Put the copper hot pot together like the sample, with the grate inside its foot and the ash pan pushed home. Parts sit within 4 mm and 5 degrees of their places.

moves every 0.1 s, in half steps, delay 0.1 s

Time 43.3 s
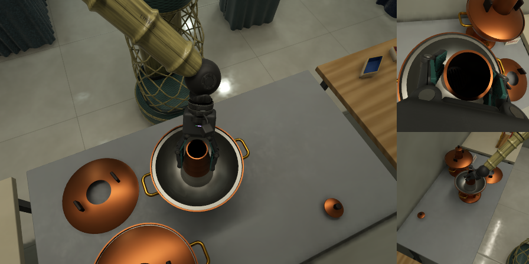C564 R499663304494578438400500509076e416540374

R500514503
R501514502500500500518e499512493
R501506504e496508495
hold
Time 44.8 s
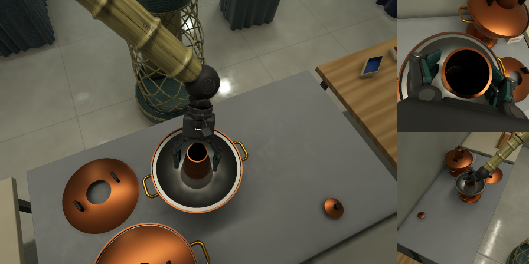C564 R499667304494578438400501509094e416543373

hold
R501476510
R500450518500498500500
R501424528500492500500e466454528
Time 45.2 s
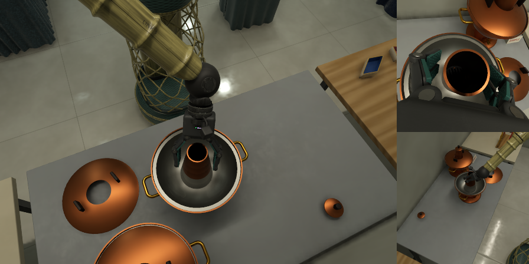C564 R499662306495578438400501509094e415539375

R498410531500486500497e451450532
R479416521501482502500e428454534
R454432508501480502494e410466531
R425450494503478500500e386482528
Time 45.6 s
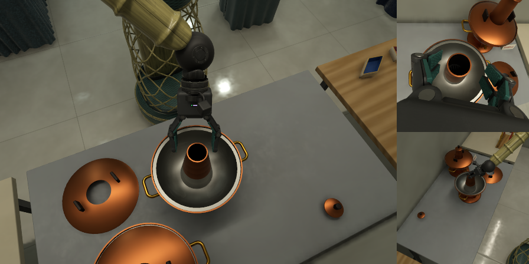C564 R494645310502578438400500496085e401530382

R405468482502478499494e374496526
R395492475500478500500e374514520
R396514472501476502496e381530516
R403534471501478502500e393540511
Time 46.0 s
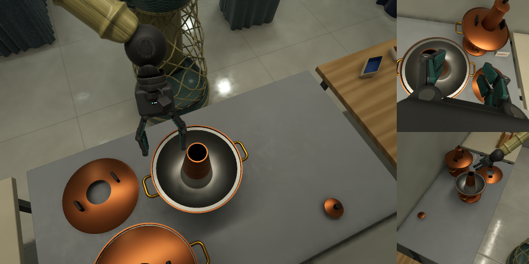C564 R470643305515579440403500476075e374532387

R406544468500480500496e406544508
R410552470500482500500e417546506
R413558470500482500494e426550506
R415562470500482500500e434548507
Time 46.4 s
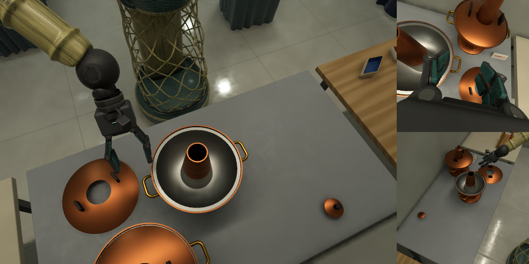C564 R452654299522579443407500464064e355542388

R422558472501482502500e450538507
R451536484501488502500e486506505
Re521472503
Re542456503
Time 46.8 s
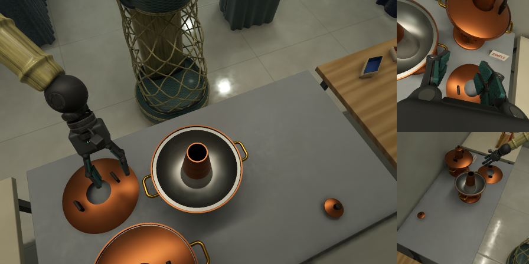C564 R441662295527579446410501456064e351545389

R507496505e547458502
Re545460503
R500500500e545462503
R488510495500498500496e535474501
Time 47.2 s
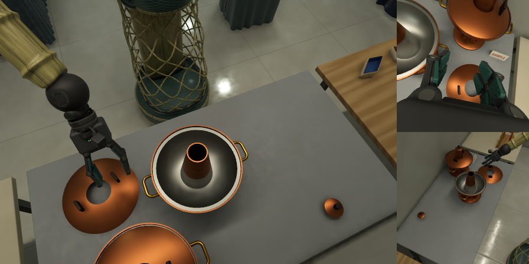C564 R441662296527579445410500456064e360536390

R457532484500490500500e514494498
R426550477500482500500e505506493
R411560471500480500500e515508487
R411562471501480502500e530508479
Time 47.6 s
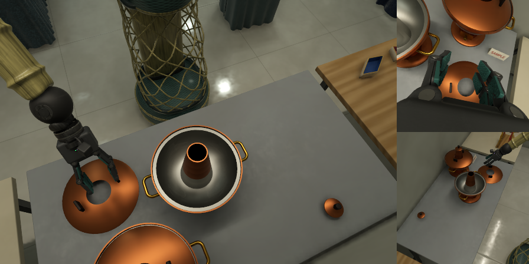C564 R428671291533579448415500447060e364536388

R414562472501480502500e532516472
R415556473500482500500e520526472
R415554473500484500500e509538471
R424550477501486502500e499540474
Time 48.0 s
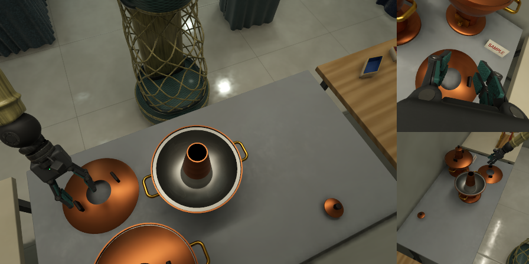C564 R409684285540580454424501435060e369541382

R446536484498490501500e495532483
R471518491498494501500e496520490
R486506496
hold
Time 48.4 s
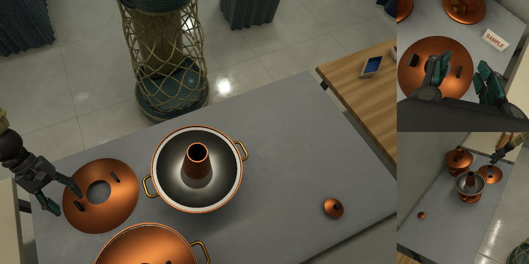C564 R400689282542580457428500431060e368546379

R500500503500500500500
hold
hold
hold
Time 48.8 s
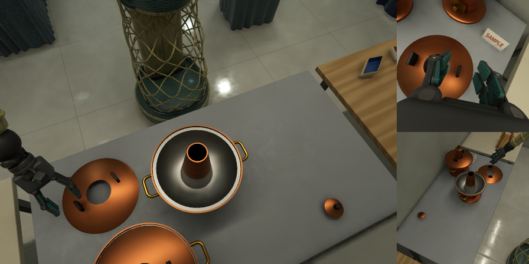C564 R400690283542580457428501431060e368546379

hold
hold
hold
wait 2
R504518499500500500489
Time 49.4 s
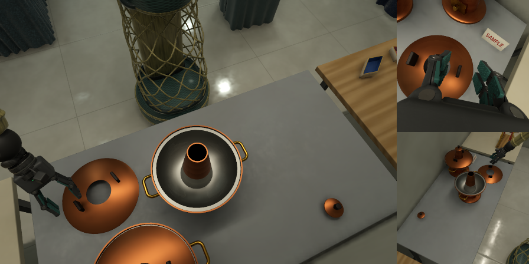C564 R400690283542580457428501431060e368546379

R505542496500500500475
R503564495498502501500
R505566493498502501488
R505554496
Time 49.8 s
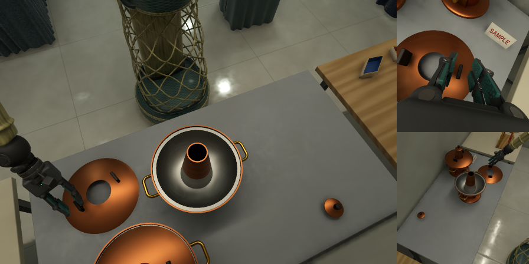C564 R401703281541580456427500431033e365557375

R506536498
R504516499
hold
hold
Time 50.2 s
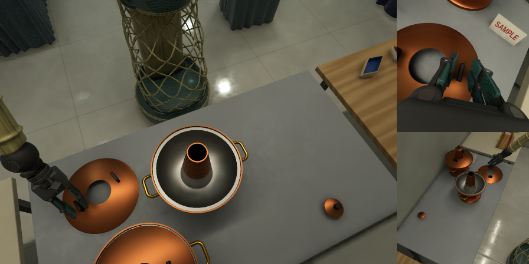C564 R402707281541580456427500431032e364561374

R501498502500500500468
R501500502
hold
hold
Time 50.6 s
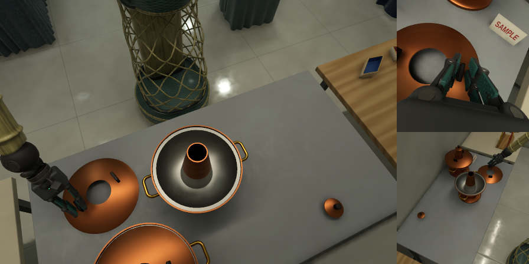C564 R402707281541580456427500431010e364562374

hold
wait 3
R501480502
R501460502
R501432502499504498500
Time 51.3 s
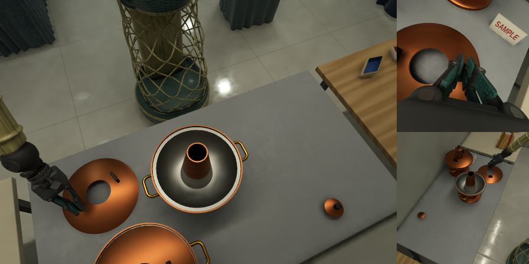C564 R402704281541580456427499431010e364558375

R503410503500506500500
R501394504502506499500e542412530
R501386502502508499500e549408534
R503388503501508502500e557410538
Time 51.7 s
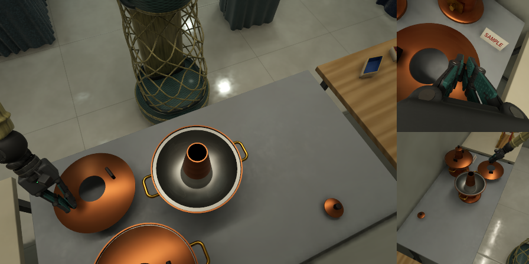C564 R402686281540579454424500435010e370541382

R504386502501508502500e566412538
R510388505502506499500e569416543
R519388507502506499500e574420545
R533394514500508500500e576424548
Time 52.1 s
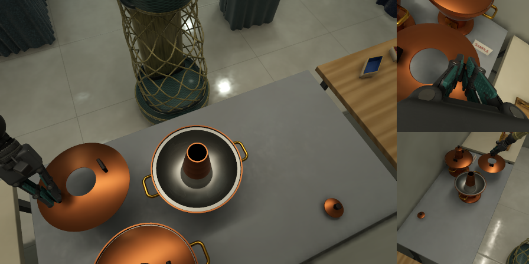C564 R403662282537580452421500439010e384523391

R547402517500510500500e578430549
R565418526500510500500e579440548
R579432529500508500500e579448545
R591446532502508499500e578456541
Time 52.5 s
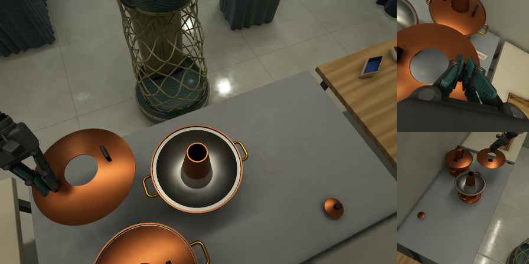C564 R414642286533579449417499445010e400509402

R599456531503508500500e581464538
R602462525500508500500e585470537
R603462524502506499500e594476535
R605462522502506499500e601482536
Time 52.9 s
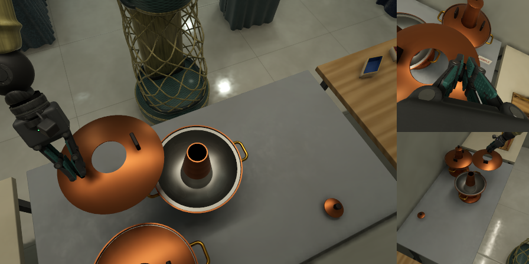C564 R435633291530579447413499450010e419502410

R605466520502506499500
R607474518502506499500
R607482516500506500500
R605496517500506500500
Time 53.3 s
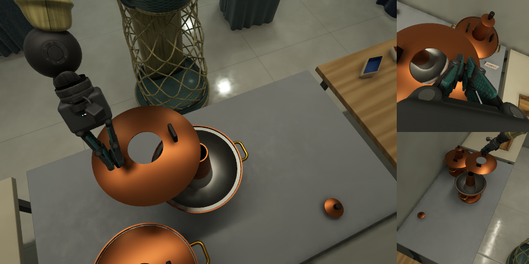C564 R458627295527580446411500454010e443501418

R602506519500506497500
R585518518500506497500
R566526514500506500500e545516503
R539526508e519512494
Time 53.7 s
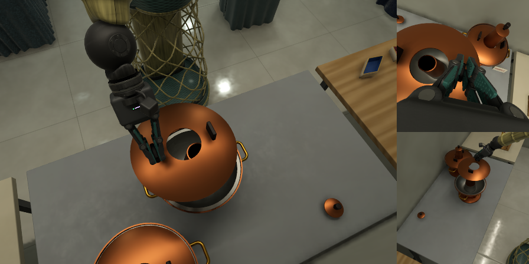C564 R479629299525580445409500459010e459505422

R520516504
R505508503
R501502502
hold
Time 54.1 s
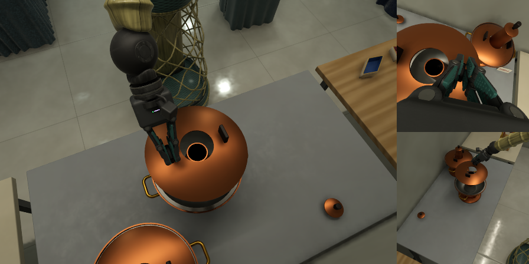C564 R483633299524580445408499460010e459506420

hold
hold
R498498501500500497500
hold
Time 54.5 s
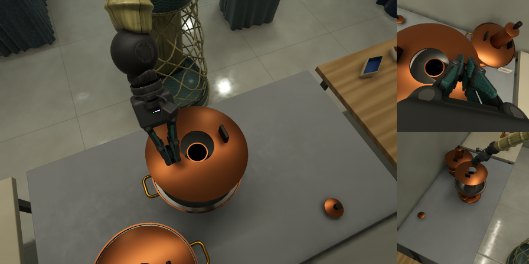C564 R483633299524580445409499460010e458505420

hold
R503520500502500499500
R503542500
R502558499502500499500
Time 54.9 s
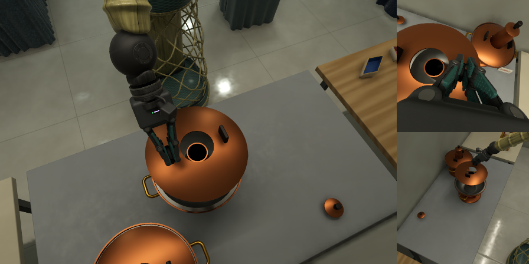C564 R484636299524580445408500460010e455507416

R500562497503498497500
R500556500
R501542502
R500530503
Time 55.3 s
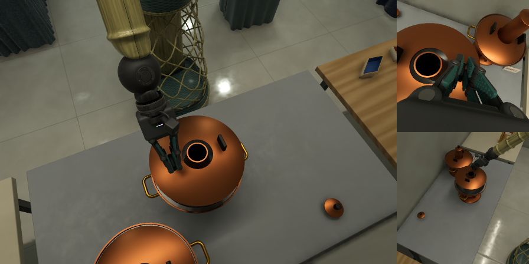C564 R484649299524580446409500460010e433512400

R500524503
R504516502
R504508502500500497500
R500504503
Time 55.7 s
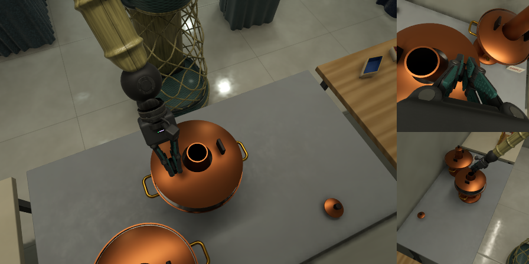C564 R484655299525580446409501459010e421517393

hold
hold
hold
hold
